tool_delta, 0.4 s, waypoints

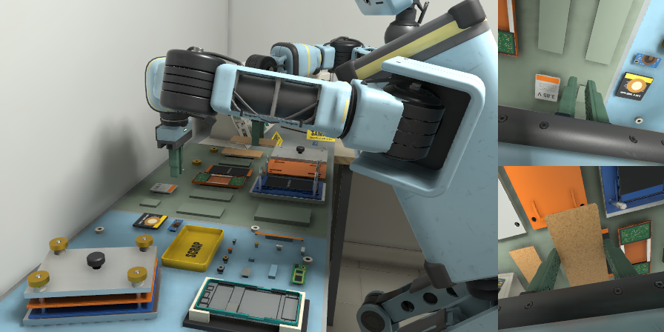R 39 350 1187, 0 100 0, -22 0 -98, 63. L -167 371 955, 0 100 0, -21 0 -98, 14. Base. Camera 1221, 1 35 94, 100 -3 0

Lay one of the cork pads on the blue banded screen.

R619602493500500499494 L500500500 B500500500
